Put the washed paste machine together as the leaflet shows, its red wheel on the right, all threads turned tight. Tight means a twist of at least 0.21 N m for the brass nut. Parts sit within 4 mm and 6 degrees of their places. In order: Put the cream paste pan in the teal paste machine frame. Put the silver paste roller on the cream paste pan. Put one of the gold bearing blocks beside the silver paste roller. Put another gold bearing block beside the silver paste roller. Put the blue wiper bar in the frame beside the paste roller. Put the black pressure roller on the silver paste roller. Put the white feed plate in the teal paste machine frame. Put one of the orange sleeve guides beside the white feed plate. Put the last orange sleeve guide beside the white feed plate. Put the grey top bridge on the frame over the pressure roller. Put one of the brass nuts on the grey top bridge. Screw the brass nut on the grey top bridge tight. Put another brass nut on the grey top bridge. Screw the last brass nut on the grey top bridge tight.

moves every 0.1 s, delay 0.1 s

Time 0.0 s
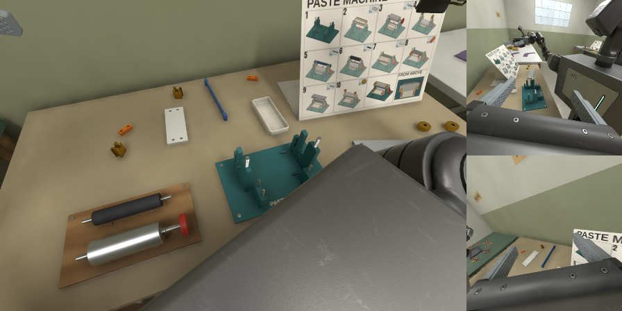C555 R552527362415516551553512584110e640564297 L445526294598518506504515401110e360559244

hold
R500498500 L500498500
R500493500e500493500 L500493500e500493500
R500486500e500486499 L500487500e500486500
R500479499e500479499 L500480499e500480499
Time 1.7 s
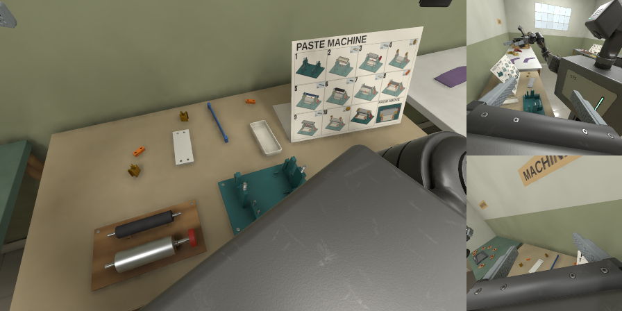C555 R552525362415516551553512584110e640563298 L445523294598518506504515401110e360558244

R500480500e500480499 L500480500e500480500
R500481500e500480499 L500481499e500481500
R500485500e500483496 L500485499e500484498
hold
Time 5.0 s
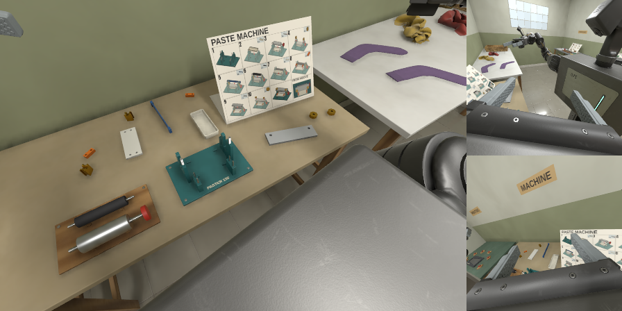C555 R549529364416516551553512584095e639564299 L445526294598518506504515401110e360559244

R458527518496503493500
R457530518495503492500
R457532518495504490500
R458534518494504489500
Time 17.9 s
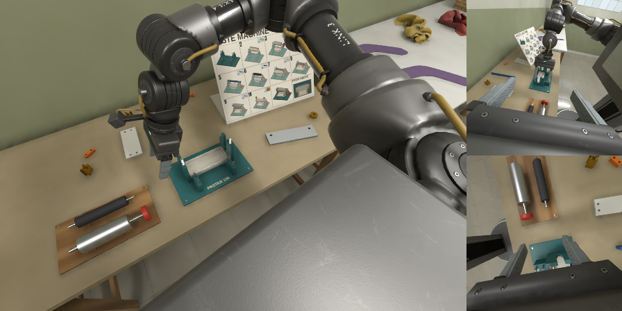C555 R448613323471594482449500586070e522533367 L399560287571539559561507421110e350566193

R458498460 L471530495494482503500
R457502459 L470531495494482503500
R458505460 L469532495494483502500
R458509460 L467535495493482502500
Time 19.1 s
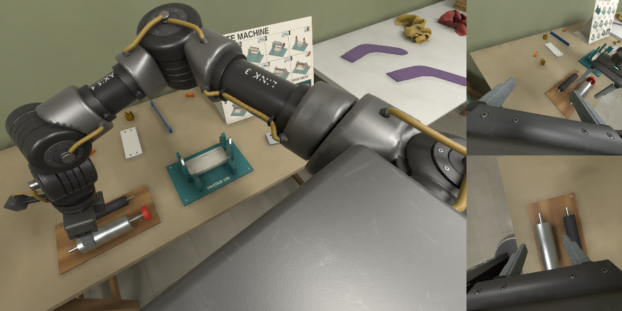C555 R411628288471594482449500586070e476545338 L360601281526557578595499468110e357569167

L497503499
hold
hold
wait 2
R500509500
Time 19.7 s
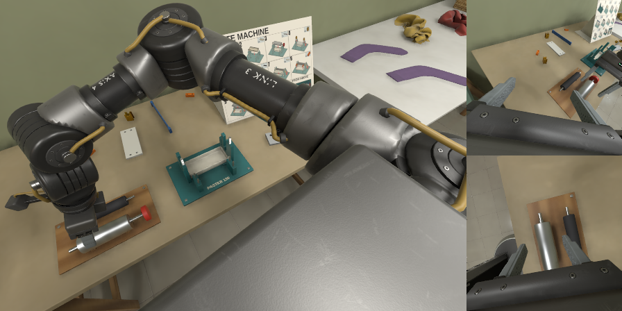C555 R411628288471594482449500586070e476545338 L358603281526557578595500468110e357570167

R500518500501499500483
R500526500
R500528500
R501525499e497515497
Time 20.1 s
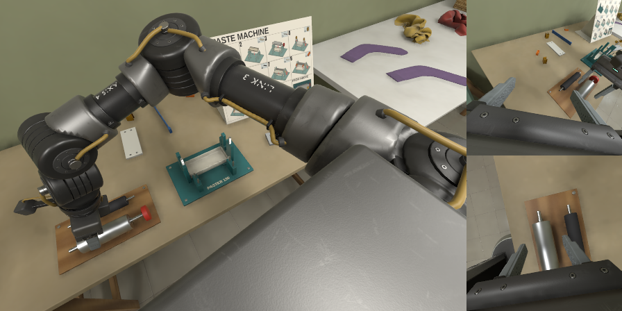C555 R411634288471594483449500586065e475549338 L358603281526557578595500468110e357570167

R501517500
R500508500
hold
hold
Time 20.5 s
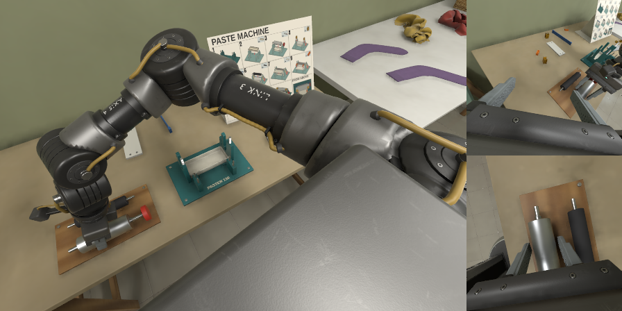C555 R411642288471594483449500586053e475553337 L358603281526557578595500468110e357569167

R501500500500500500460
R501500500500500500460
R500500500500500500460
R500500500500500500490
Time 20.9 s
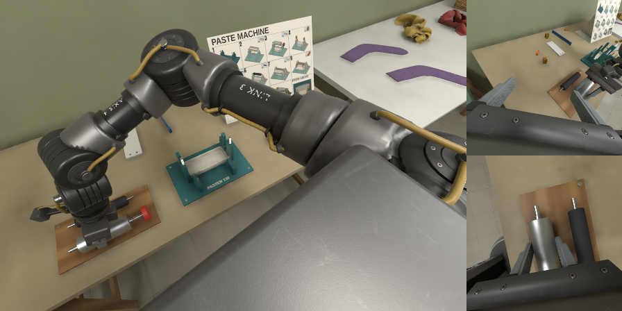C555 R411642288471594483449500586044e475554337 L358603281526557578595500468110e357569167

R500500500500500500490
R500500500500500500490
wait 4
R500491500
R501480501
R503466503
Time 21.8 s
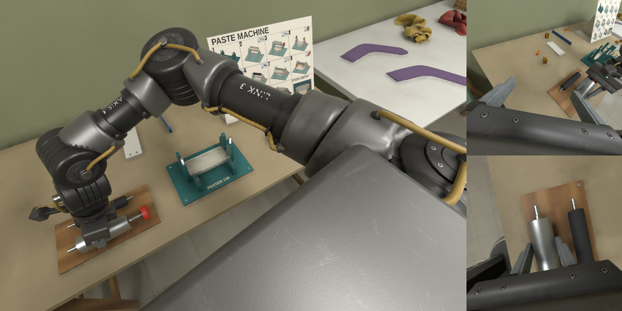C555 R411640288471594483449500586043e475553337 L359603281526557578595500468110e357569166

R507457506
R514453512
R521453519
R527459526
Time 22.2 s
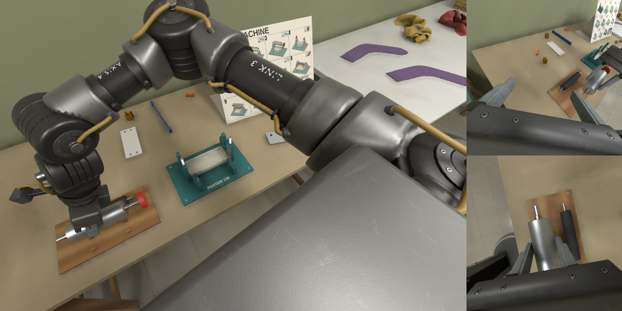C555 R415623291471594483449499586043e479542341 L359603281526557578595500468110e357569167

R531464530
R535471533
R537476535
R539481536e547485526
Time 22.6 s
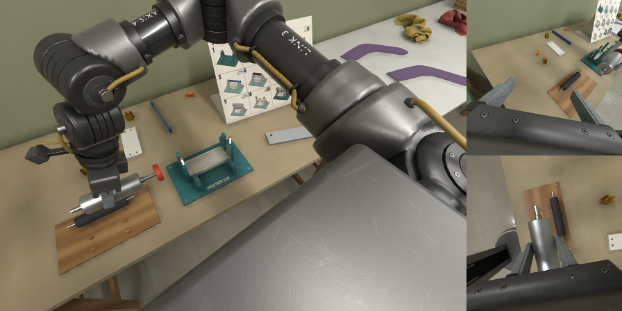C555 R428610304470594483449499586043e493531352 L358603281526557578595500468110e357569167

R540484537e550488525
R541488538e551492522
R541492538e553496520
R541496539e555499518
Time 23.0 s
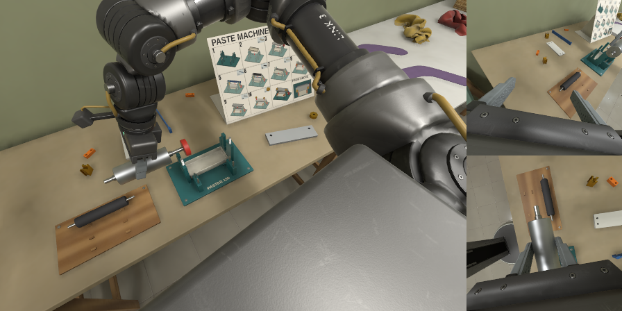C555 R444604319471594483449499586043e512527362 L358603281526557578595500468110e357570166

R541499538e554502515
R541503538e553506512
R540507537e552510510
R537514535e546513507
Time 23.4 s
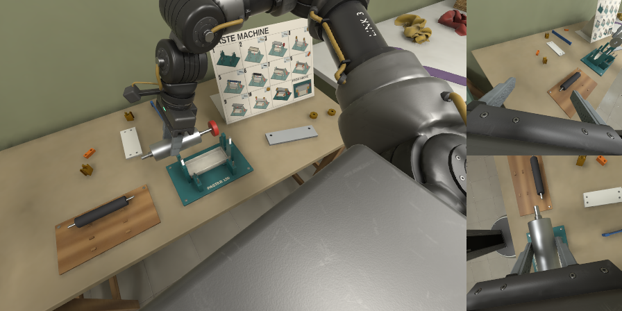C555 R461605335470594483448500586043e535528368 L358603281526557578595500468110e357569166

R533521531e539516505
R523530521e525519504
R511536510e510522504
R503542503e499526504
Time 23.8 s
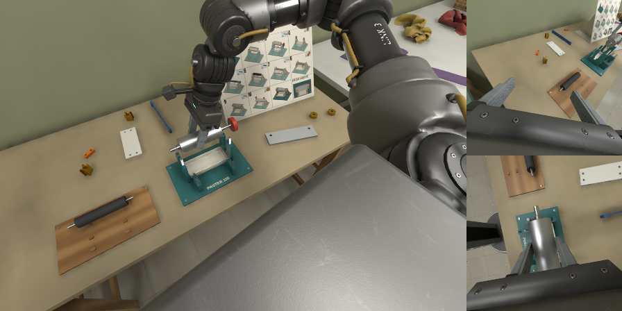C555 R472615346471594482448500586043e550535371 L358603280526557578595500468110e357570166

R501544501e495527503
R500536500e495523502
R501525500e498517501
R501512499e500508501
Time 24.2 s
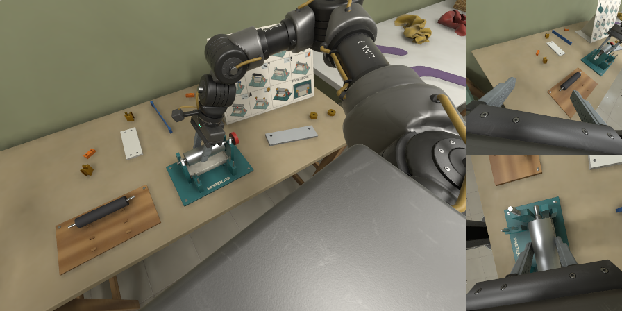C555 R472632346471594483448500586043e550546372 L358603280526557578595500468110e357570166

Re501501501
hold
hold
R500499500
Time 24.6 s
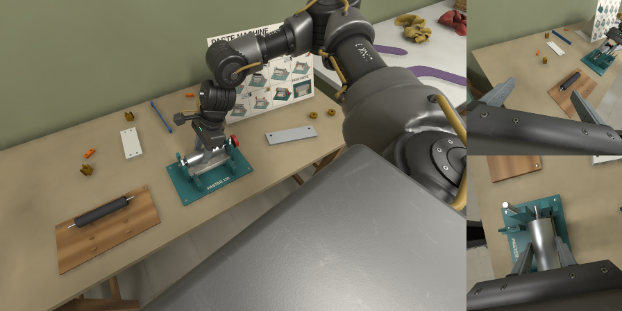C555 R473634346471594483449500586043e549548372 L358603281526557578595500468110e357570167

hold
hold
R500499499
R500501499
R500502499
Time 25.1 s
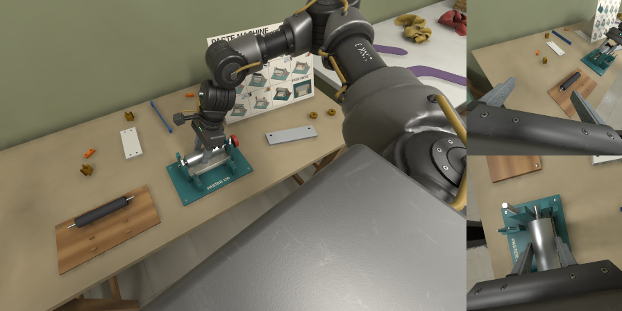C555 R472634346471594483449500586043e549548372 L358603281526557578595500468110e357570166

R500503500
R500504500
R501505500
R501504500
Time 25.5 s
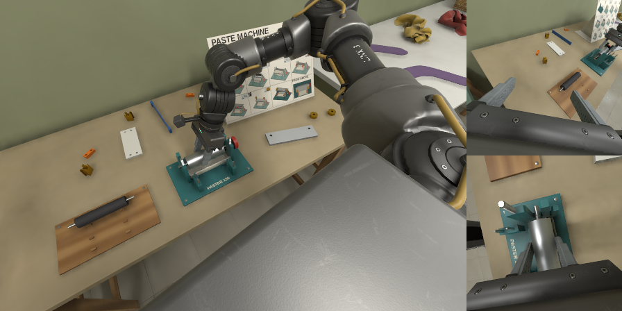C555 R472636346471594483449500586043e549549372 L358603281526557578595500468110e357570166

R500504500
R500504500
R500505499
R501504500
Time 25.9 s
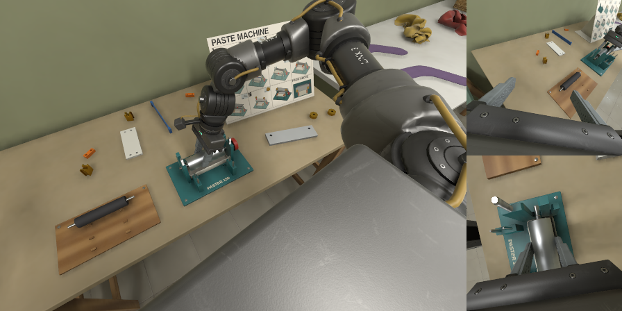C555 R472638346471594483449500586043e548551372 L358603281526557578595500468110e357570166

R501504500
R500503500
hold
hold
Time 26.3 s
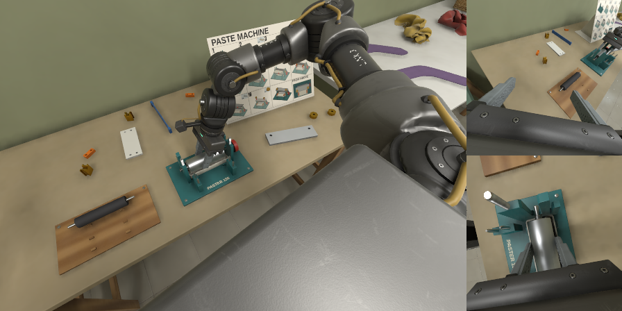C555 R472640346471594483449500586043e548552372 L358603281526557578595500468110e357570166

hold
R500501500500500500510
R500501500500500500508
hold
hold
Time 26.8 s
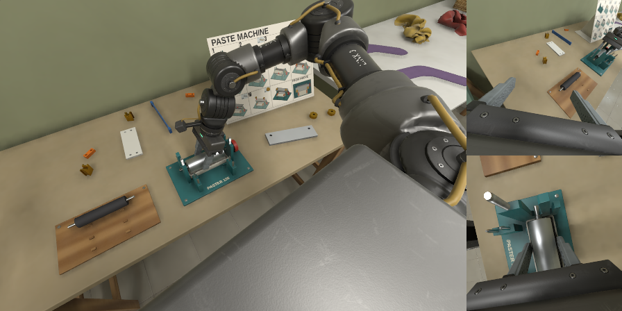C555 R472640346471594483449500586051e548552372 L358603281526557578595500468110e357570167

R501495500
R501487500
R500478500
R499473500499501501500
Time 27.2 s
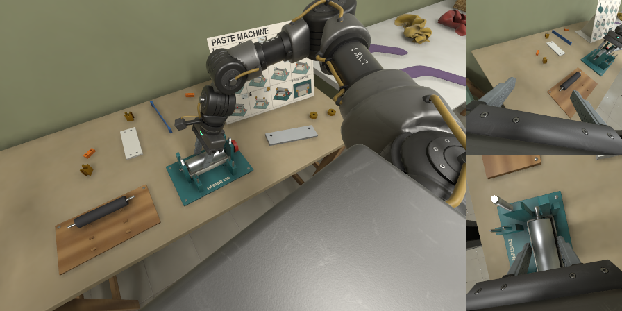C555 R472637346471594483449500586051e549551372 L358603281526557578595500468110e357570166

R496466502498502502500
R490459506497504505500e512478499
R483455510495506509500e515481498
R476458514494508513500
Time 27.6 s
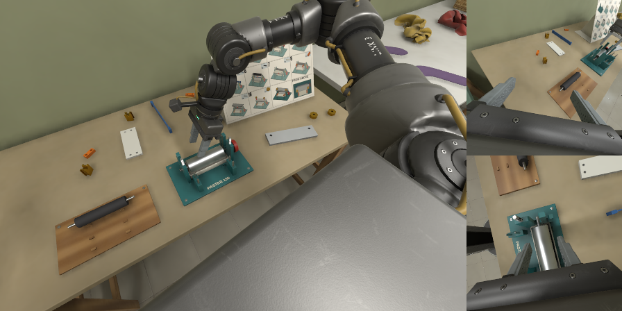C555 R471624347467593482451500587051e552544372 L358603281526557578595500468110e357570167

R473466516493510514500
R470472518493510515500
R468477519494510515500
R465480521495510516500
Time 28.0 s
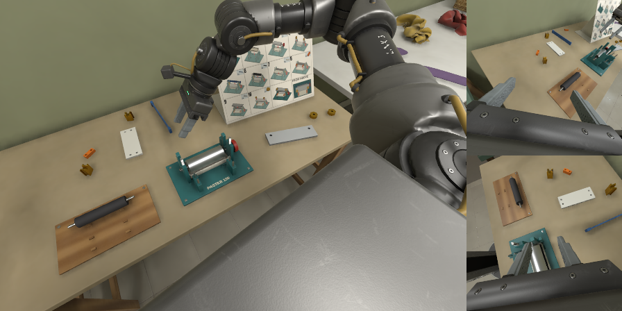C555 R458608354445581479464500593051e557542371 L358603281526557578595500468110e357570167

R462484522495510515500 L500500500
R461487524496509514500
R463491522498507511500
R472496517499504506500e484504502
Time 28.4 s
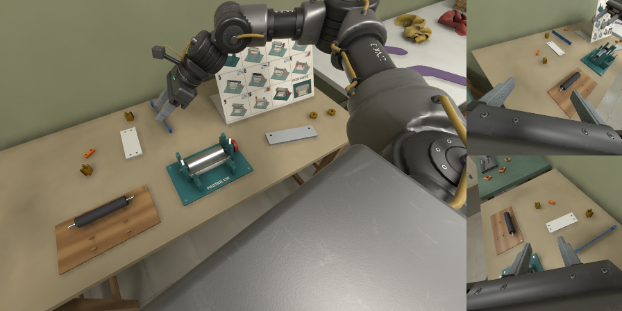C555 R443602363428567482477501597051e556548372 L358603281526557578595500469110e357570167

R483498509
R493499504500501501500
hold
hold
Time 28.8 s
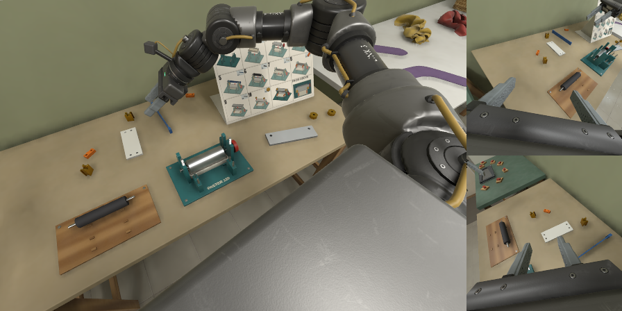C555 R436601367425564484479501598051e551549372 L359603281526557578595500468110e357570167

hold
B500500501
B500500511
B500500529
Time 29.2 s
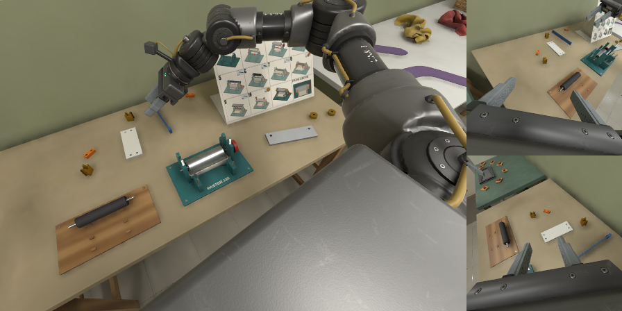C555 R436601367425564484480500598051e551549372 L358603281526557578595500468110e357570167

R498500498 L499500498 B500500546
B500500555
B500500554
R500499500 B500500544
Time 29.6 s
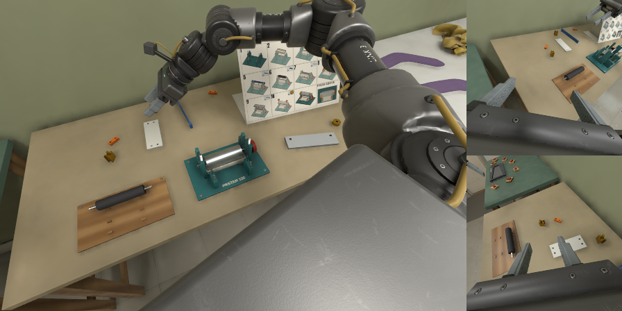C555 R436602367425564484479501598051e550549372 L358603280526557578595500469110e357570166

B499500526
R503500502 B504500504
L502499502 B516500481
R501501502 B532499460
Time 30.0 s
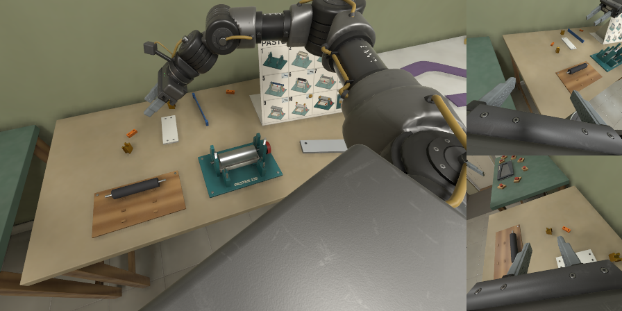C554 R436601367425564484480500598051e550549373 L358603281526557578595500468110e357570167

R499503505 L498503507 B544497441
R500504507 L499503508 B548497437
R502502504 B544497444
B532498458
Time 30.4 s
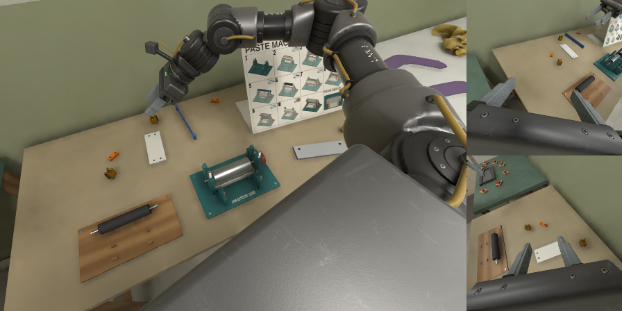C555 R437602367425564484480501598051e551549370 L359604281526557578595499468110e360570161

B515498476
R501496494
R499497495 L501498494
hold
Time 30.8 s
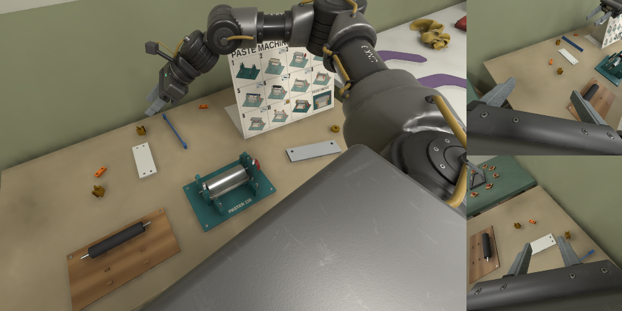C555 R437601367425564484479500598051e551549372 L359603281526557578595500468110e357570167

hold
R500501502
hold
hold
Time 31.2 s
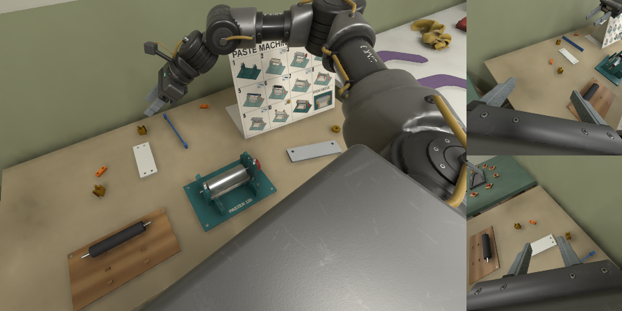C555 R436602367425564484480501598051e551549372 L359603280526557578595500468110e357570166

hold
hold
hold
R493503505500500500497 B500500500
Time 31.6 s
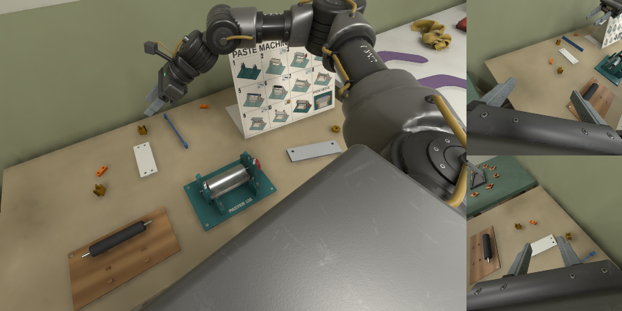C555 R436601367425564484480500598051e551549372 L359603281526557578595500468110e357570167

R486506509500500501492
R476511515500500502500
R469516520499500503500
R466521522499500504500
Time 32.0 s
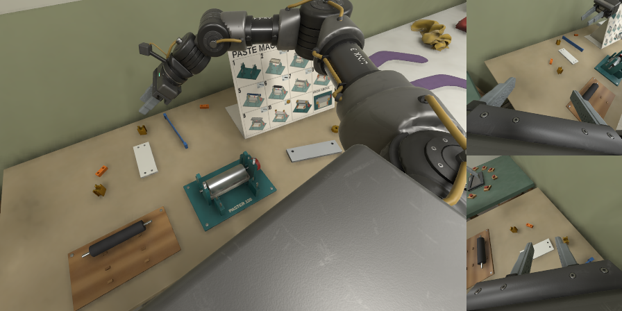C555 R429604372424563484479500598043e545551372 L359603281526557578595500469110e357570167

R466526523499500505500
R468531522500500505500
R471535519500501505500
R478537515500501505500
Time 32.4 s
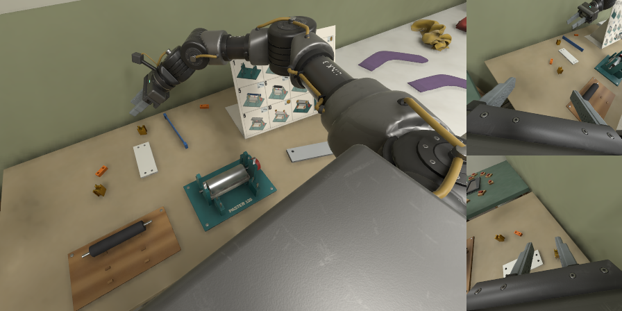C555 R415616380420558482479501598043e531560370 L359603281526557578595500469110e357570167

R485537510
R493531505500500502500
R497522502
R500512501
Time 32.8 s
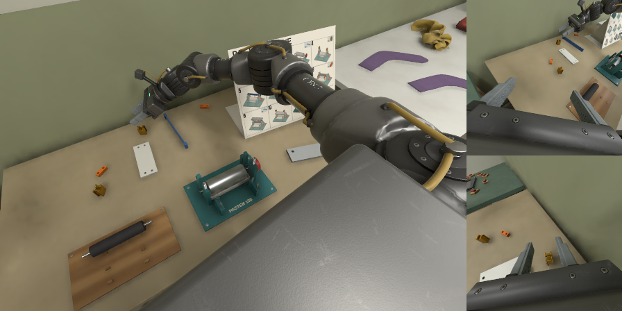C555 R410629384418554482479500598043e521570366 L359603281526557578595500469110e357570166

hold
hold
hold
R501506500500501500500
R501514499500501500483
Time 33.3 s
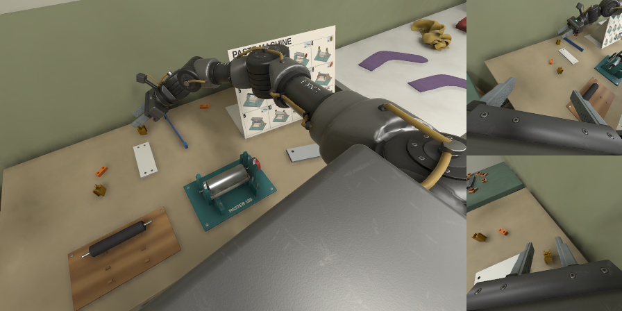C555 R410632384418554482479500598043e520572365 L359603281526557578595500468110e357570167

R501521499
R500522499
R500518500501501500500
R500513500
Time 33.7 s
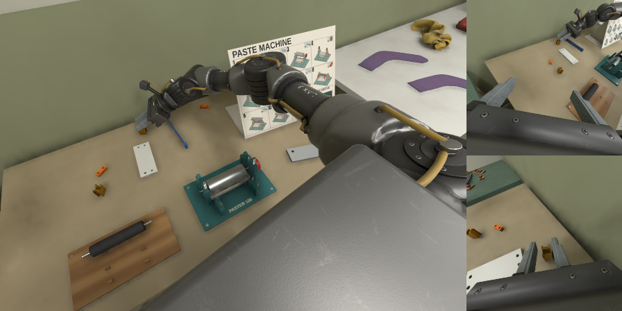C555 R410639384418554483480500598026e519577364 L359603281526557578595500468110e357570167

R500507500
R500502500
hold
R500500500500500500474
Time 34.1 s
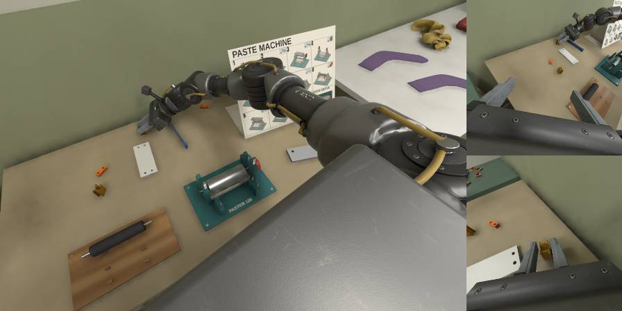C555 R410642384418555484480499598026e518579363 L359603281526557578595500468110e357570167

hold
hold
hold
hold
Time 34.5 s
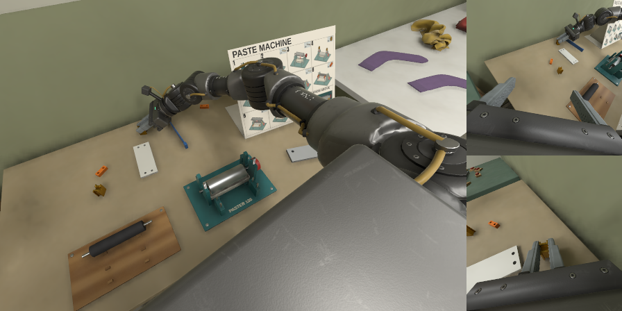C555 R410642384418555484480499598017e518579363 L359603281526557578595500468110e357570167

hold
R501490500
R501480499
R502466498500503500500
R505459494499506500500
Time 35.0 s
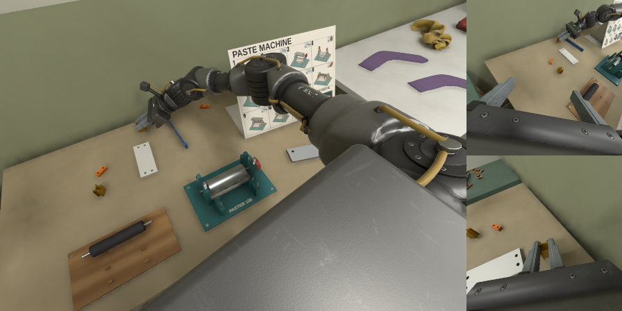C555 R410637383418555484481499598017e520576364 L359603281526557578595500468110e357570166

R510454490500511500500
R514457485500514500500
R516461481500517500500
R518468479499518500500
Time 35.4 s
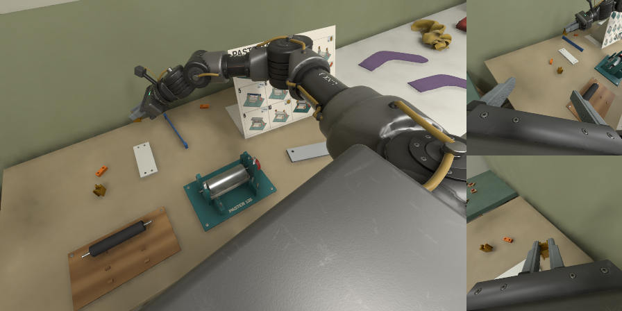C555 R414619379416555499498499600017e532568369 L359603281526557578595500468110e357570167

R518474478499518500500e518487504
R519478478500518500500
R520481477500519500500
R522483475500519500500
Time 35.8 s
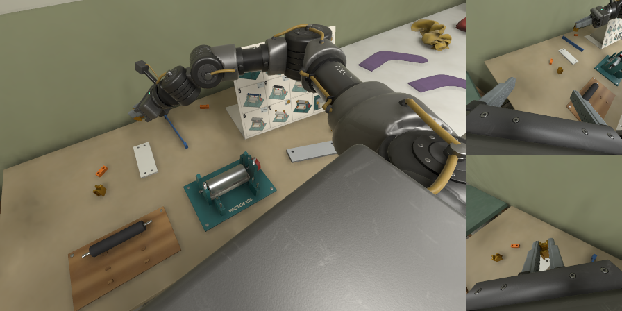C555 R422609370419555520524500597017e540563371 L359603281526557578595500468110e357570167

R524484473500518499500
R524486471500517499500
R523490472500515500500
R521493474500512500500e456462493
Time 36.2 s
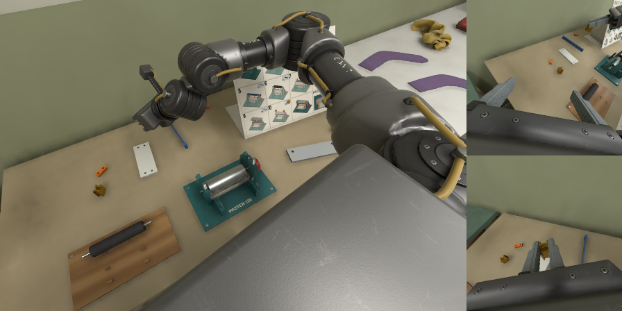C555 R432603359426554539547501588017e536557371 L359603281526557578595500468110e357570166

R518495477500509499500e448449487
R516496481500507499500e448447482
R512498487e460457482
R507500494
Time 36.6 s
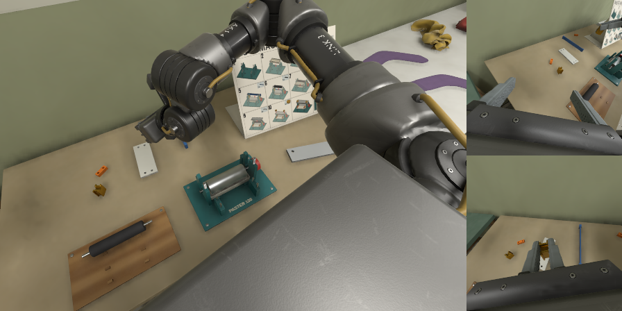C555 R440600350430554547557501582017e519540367 L359603281526557578595500468110e357570167

R503501499500501498500
hold
hold
hold
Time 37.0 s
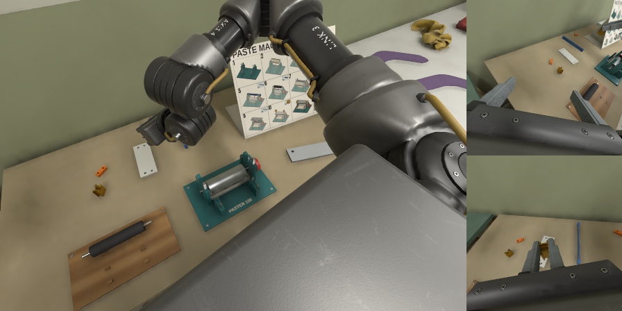C555 R441600349431555548558501582017e513534364 L359603281526557578595500468110e357570166

R500500500 B497500494
B491500481
B484501463
R504499500 L503498501 B477501448
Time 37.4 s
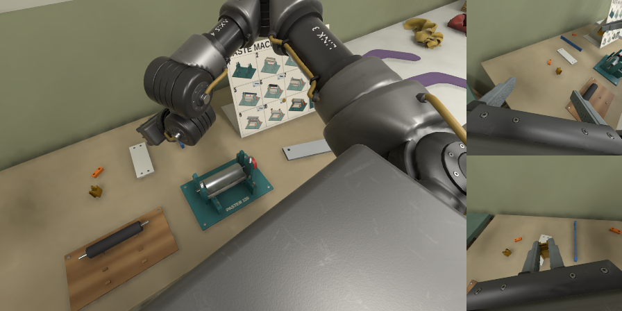C555 R441601349432555548558500582017e512534365 L359604281526557578595499468110e358570165

B472502438
R503499500 B469502431
L501499500 B469502429
B470502434
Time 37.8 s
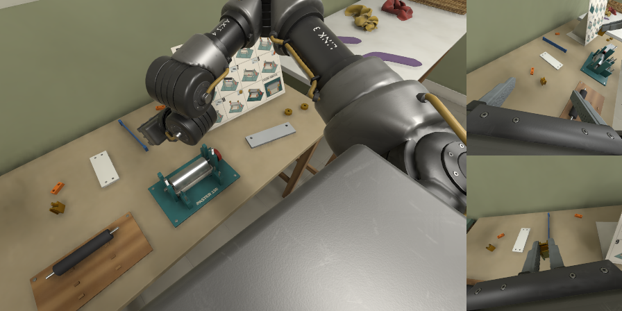C555 R442600349432555548558500582017e510534366 L359603281526557578595500468110e357570164

B474502442
L499501499 B479501454
B486501472
R497500500 L498501499 B494500488
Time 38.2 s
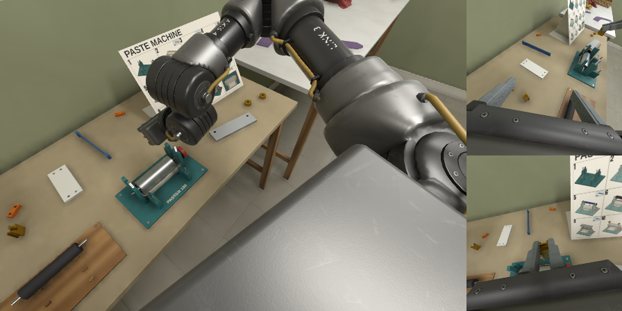C555 R441600349431555548558501582017e512534365 L358603281526557578595500468110e356570166

R496500499 L497501498
hold
hold
hold
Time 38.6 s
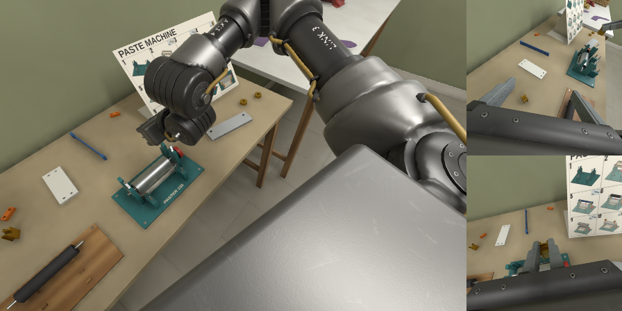C555 R441600349432555548558500582017e514534364 L359604281526557578595499468110e358570166

hold
hold
hold
R504508502e500500500
